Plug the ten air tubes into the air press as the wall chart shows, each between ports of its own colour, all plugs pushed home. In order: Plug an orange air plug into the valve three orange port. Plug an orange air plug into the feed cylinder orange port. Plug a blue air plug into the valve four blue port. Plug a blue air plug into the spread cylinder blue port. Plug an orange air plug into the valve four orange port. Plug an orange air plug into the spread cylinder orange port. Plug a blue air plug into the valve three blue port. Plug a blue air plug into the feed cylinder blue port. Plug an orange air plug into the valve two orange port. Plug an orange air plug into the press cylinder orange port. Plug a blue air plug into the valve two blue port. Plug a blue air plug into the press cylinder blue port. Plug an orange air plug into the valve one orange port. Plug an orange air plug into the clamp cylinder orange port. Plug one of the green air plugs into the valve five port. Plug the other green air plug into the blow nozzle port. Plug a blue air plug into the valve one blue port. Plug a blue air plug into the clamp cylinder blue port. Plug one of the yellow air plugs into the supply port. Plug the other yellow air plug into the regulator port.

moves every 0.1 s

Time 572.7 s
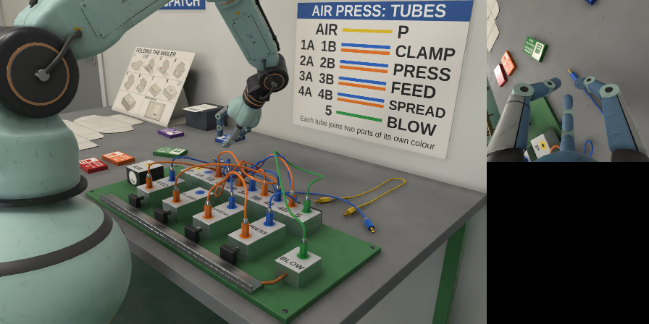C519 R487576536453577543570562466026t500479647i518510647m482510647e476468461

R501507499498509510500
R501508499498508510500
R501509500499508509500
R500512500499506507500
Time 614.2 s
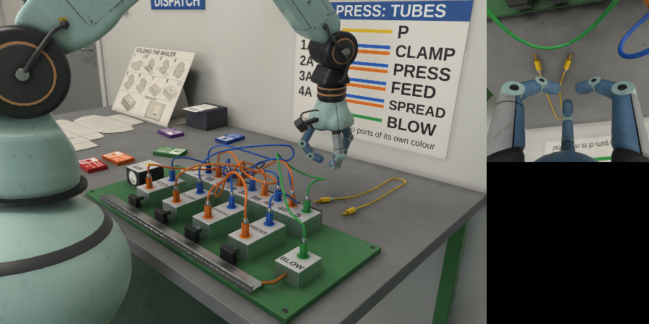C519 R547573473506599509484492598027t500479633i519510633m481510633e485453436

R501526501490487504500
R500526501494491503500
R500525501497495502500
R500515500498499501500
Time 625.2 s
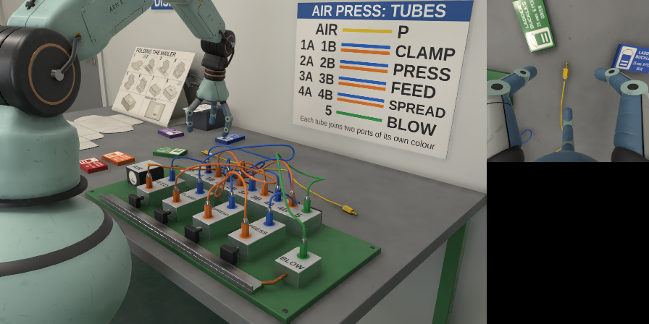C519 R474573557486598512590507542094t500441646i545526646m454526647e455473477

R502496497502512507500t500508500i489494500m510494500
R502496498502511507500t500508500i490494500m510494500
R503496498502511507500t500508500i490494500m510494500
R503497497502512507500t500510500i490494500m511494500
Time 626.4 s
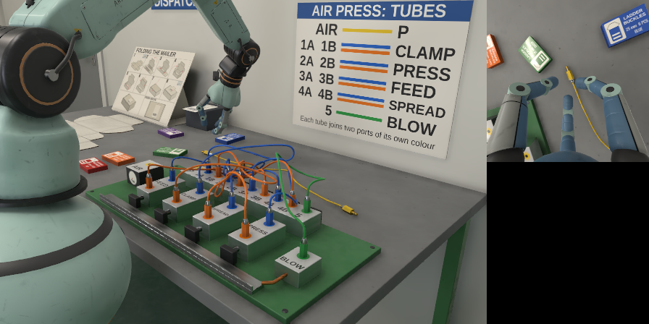C519 R477571554465589531592538494028t500475646i518510646m483510646e464469470

R502504497500511509500t500507497i492495496m508495496
R502504497500510509500t500502501i504502502m496502502
R502504498500510509500
R501505499499510509500i505503502
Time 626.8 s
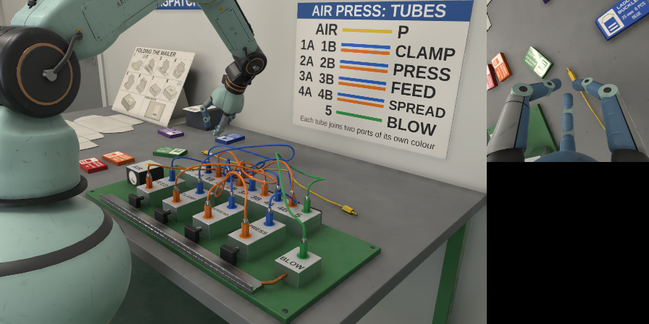C519 R478573553459583537584550480022t500479646i516509646m484509646e467470469

R501506498499510509500
R502506498499510509500
R501506499499509510500
R501506499499509510500
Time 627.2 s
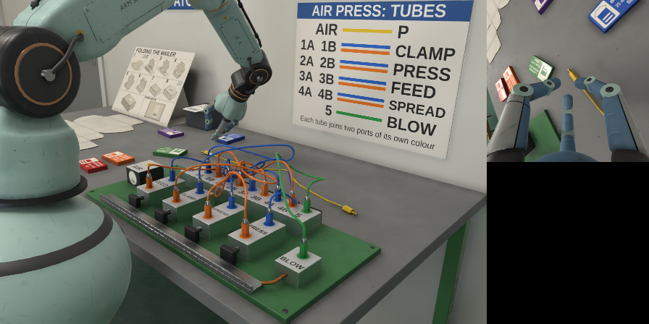C519 R478575552453578542572561467026t500479647i518510646m482510647e470473469

R501507499499509510500
R501507499498509510500
R500508499498508509500
R500510499499506508500
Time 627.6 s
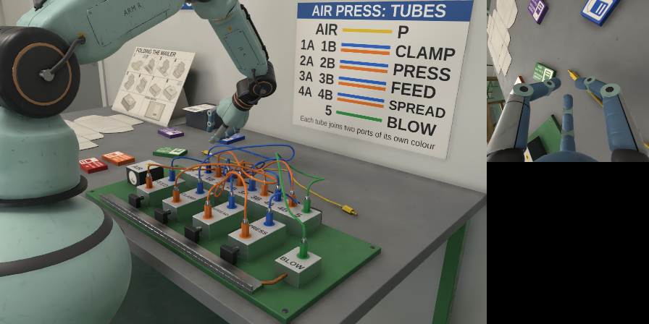C519 R478578552448572546557570457026t500479647i518511646m482510647e473477469

R501514500500504505500
R501516500500502502500
R500510500500501501500
R500503500
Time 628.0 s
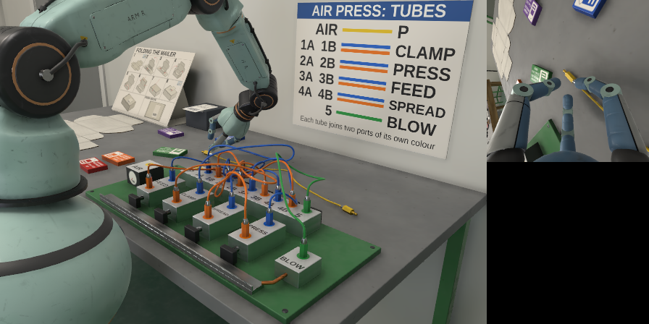C519 R478584552446569548552572454026t500479647i518511646m482510647e475482470

hold
hold
R495506504t500501500i499500500m501499500
R491512508500500501500t500504499i495497498m505497498
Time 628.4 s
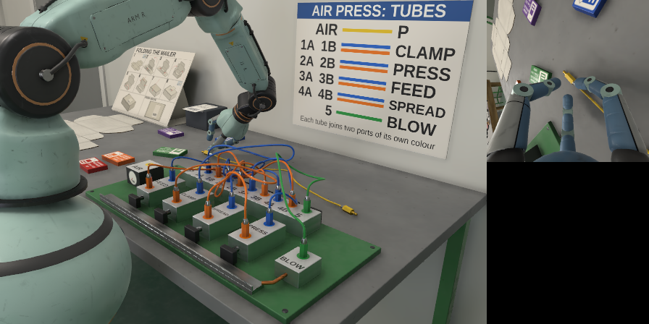C519 R477586553446569548551573454025t500479647i518511646m482510647e475483470

R492514508t500501500i499500500m501500500
R496512505
R497511502i502501501
R498510502
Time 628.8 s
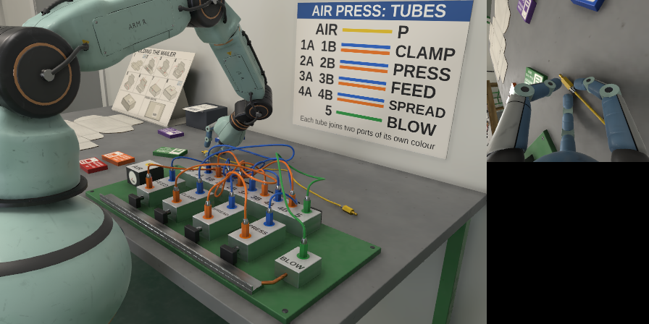C519 R475591555445568548551573454023t500480646i517509646m484509646e474488473

R499508502
R499508501
R498507501
Ri502505502m499505501
Ri502506503m499506502
Ri503507503m499507502
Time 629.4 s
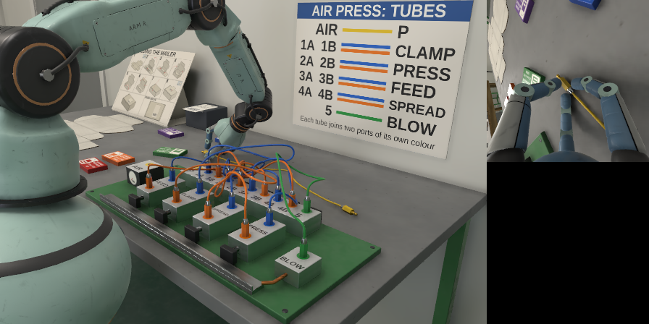C519 R475592555446568549551573454020t500480647i516506645m483505645e474489473

Rt500501500i491499500m509499500
Ri485497494m515497495
Rm514497495
Ri492501496m507501497
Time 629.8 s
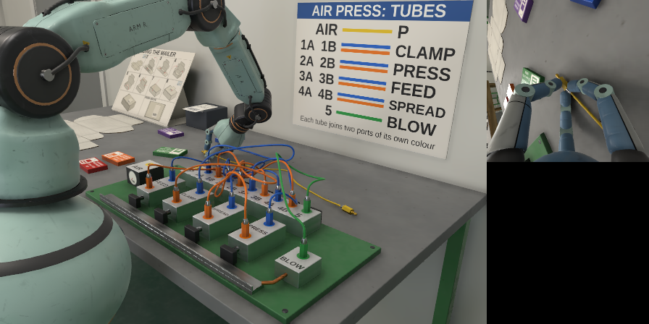C519 R475593556446568549551573454011t500481647i510502643m489502644e474490473

Ri494503498m505503498
Ri495503499m505504499
hold
hold
R499502500500500500500
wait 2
R499496500
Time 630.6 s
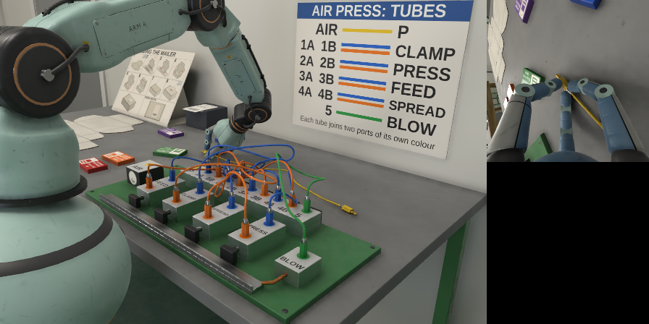C519 R475593556446568549551573454012t500481647i510503644m488503644e474490473

R499489500
R500482500
R500478499i492498496m508498496
R500486499i490498495m510497496
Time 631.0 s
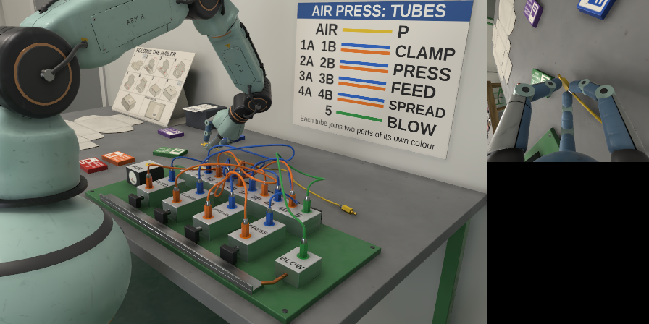C519 R474585555446568549551573454013t500481647i510505644m488505645e473484472

R500495500i489497495m511497495
Ri488497494m512497495
Rm512498495
Ri487497494
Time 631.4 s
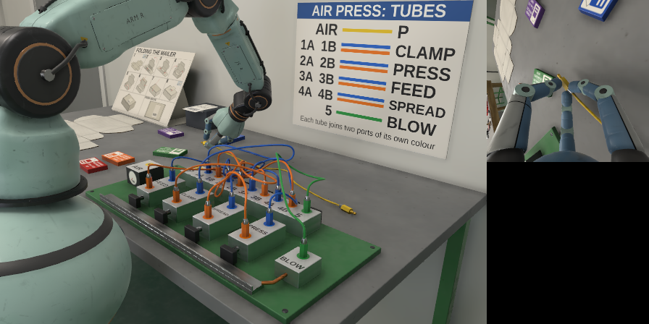C519 R474585555446568549551573454012t500481647i509505644m489504645e473483472

hold
R500498500
R500489500499500499500
R500478501498500496500
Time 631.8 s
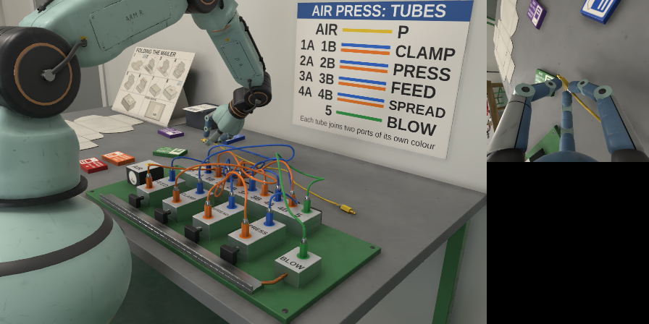C519 R475581556447570548552572454011t500481647i509504644m488504645e473481471

R500469501496499491500
R499465500493499487500
R498466499492499485500
R498469498491498485500
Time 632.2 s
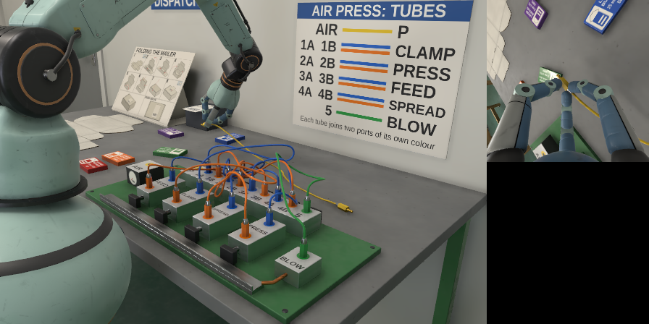C519 R474567555461583540565556448011t500481647i509504644m488504645e465467468

R498472493490498485500
R497477486490498484500
R497482480491498484500
R496486478490498485500
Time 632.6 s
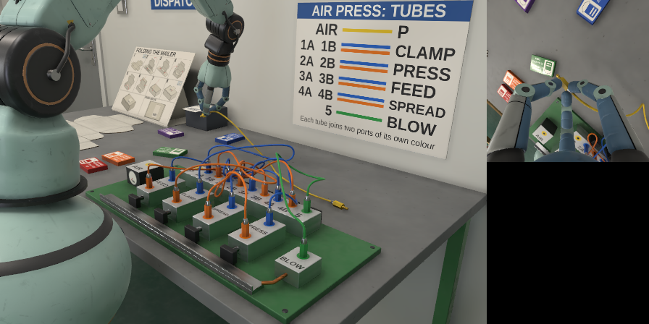C519 R474558548481594527577532444011t500481647i508504644m488504645e456455464

R496491477490498486500
R496494476489497485500
R496495475489497485500
R496496475489498486500
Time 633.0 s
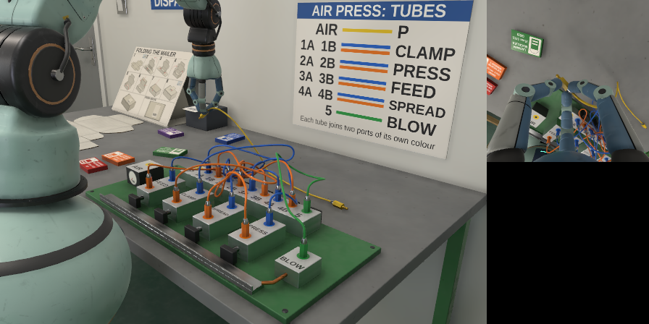C519 R473555537502599512583505444011t500481647i508504644m488504645e449447460

R497498475489498486500
R497500475488497486500
R496501475488497486500
R496501475488498486500
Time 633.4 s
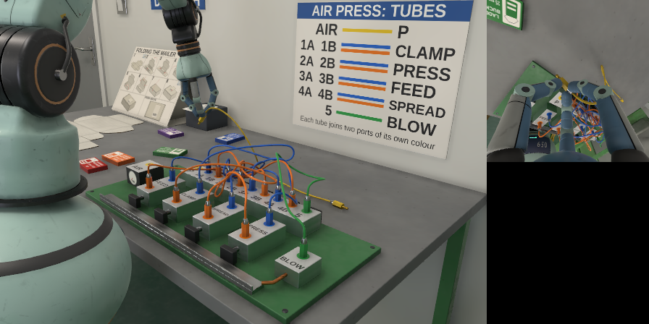C519 R472555525522597496583479448011t500481647i508504644m488504645e443444459

R496502474488498486500
R496503473488498486500
R496504473488498486500
R497505472487498487500
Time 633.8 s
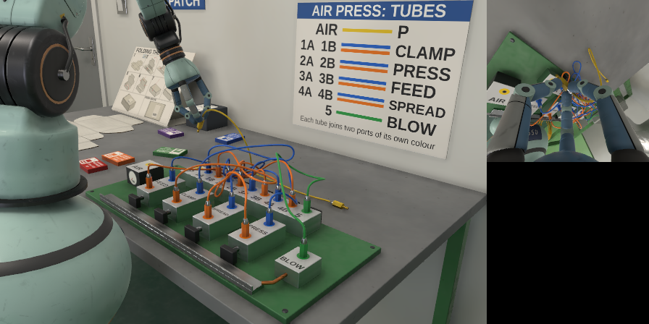C519 R471556513542589481577454457011t500481647i508504644m488504645e437443460

R497508471487499487500
R496512471488499487500
R496519473489499489500
R498523478491499492500
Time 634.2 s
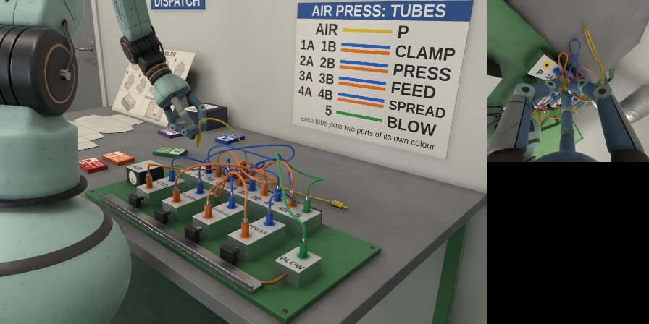C519 R470562501557576468568435468011t500481647i508504644m488504645e433447465

R499525488495500496500
R499522496
R499513499
R500504499
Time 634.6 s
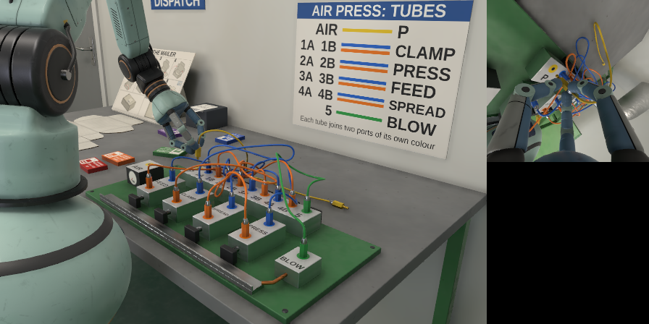C519 R470569498559573465567432469011t500481647i508504644m488504645e433453470

hold
R500500500
R500501501500500499500
R500504500500500496500
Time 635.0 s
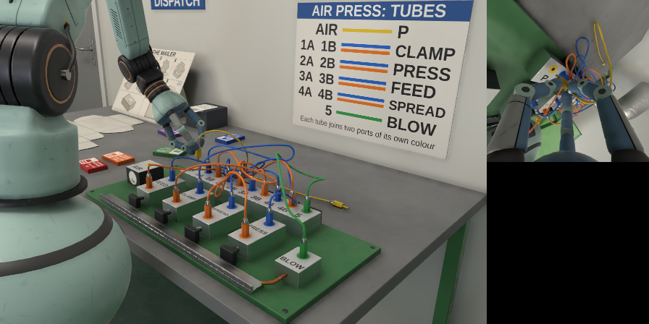C519 R470570498560572465566431469011t500481647i508504644m488504645e433453470

R499508500500499493500
R499508500500499494500
R500506500
R500505500
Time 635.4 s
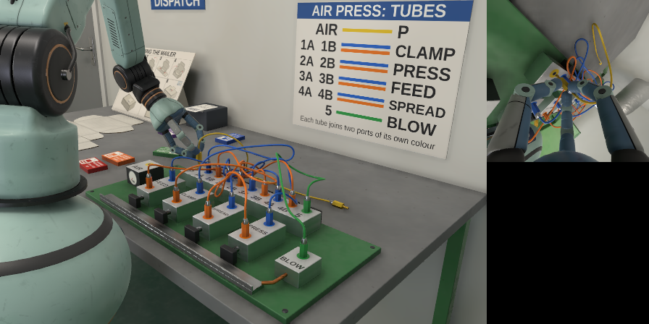C519 R470573498565568466561427470011t500481647i508504644m488504645e431457473

R500505500
R500505500501500502500
R500505500502501505500
R500504500504500507500
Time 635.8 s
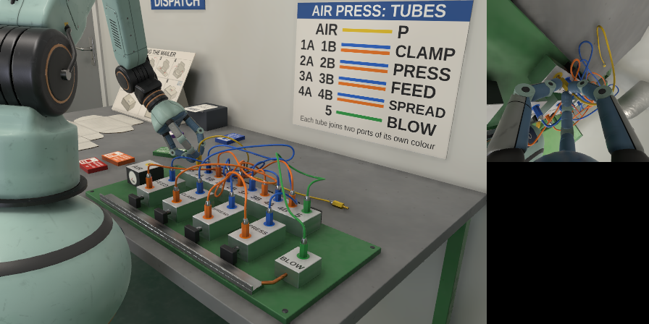C519 R470575499561572467564431468011t500481647i508504644m489505645e432457473

R500504500505500509500
R500504499505500509500
R500504500504500509500
R499506500503500506500
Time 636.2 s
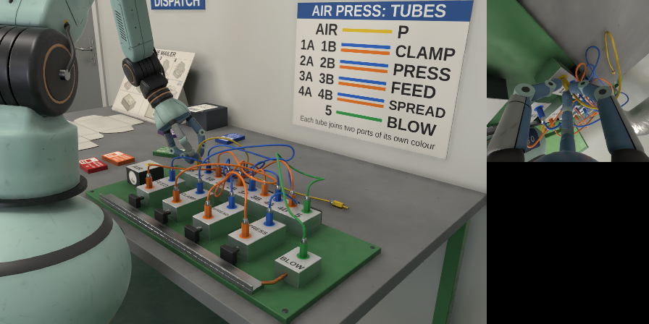C519 R470576499552581472572441464012t500481647i508506644m488506646e435453470

R499509500
R499511501i488494493m513496494
R499512501
R500509500i489494494
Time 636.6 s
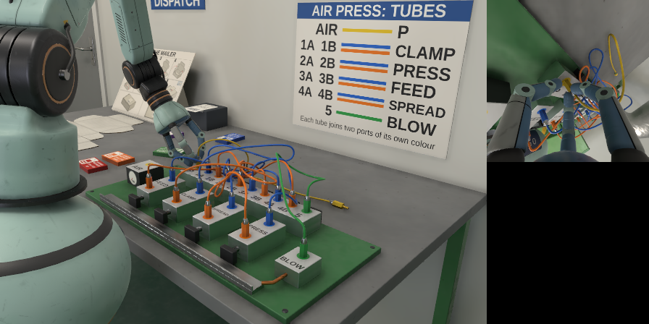C519 R469578499552581473572442463015t500481647i508510644m488509646e435454470

R501509500
R501509500
hold
hold
R502504499i492493495m510494495
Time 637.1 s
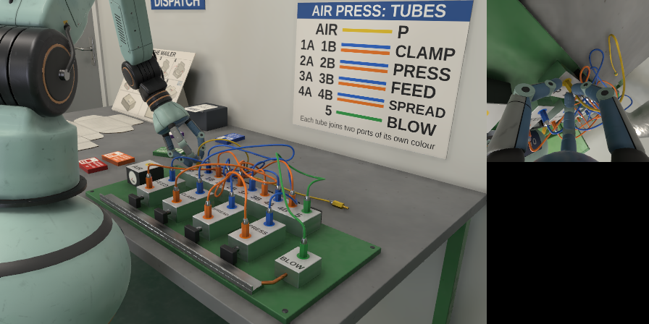C519 R468578499552581473572441463016t500481647i508511644m488510646e435454471

R501499499i497498499m504498499
R501499500t500499500i501501500m499501500
R500499501t500496500i502503500m497503500
R499498501t500498500i502503500
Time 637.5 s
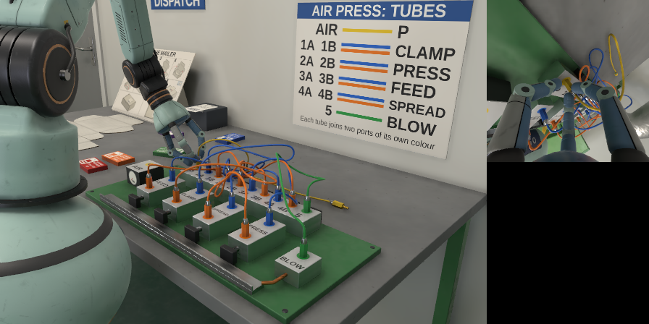C519 R469578499551582473573442463018t500480647i510511645m486510647e435453470

R498496501
R495491503i502502500m498501500
R492485504i505500501m497500500
R490478505i506499501m497499500
